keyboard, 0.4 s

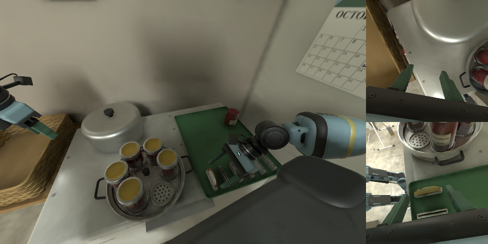R 124 433 208, -62 77 -18, -28 -1 96, 80. L -440 296 274, 4 99 17, 95 1 -31, 58. Base. Camera 499, 0 68 74, 100 0 0

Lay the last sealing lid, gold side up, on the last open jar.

R> a15 f17 s5
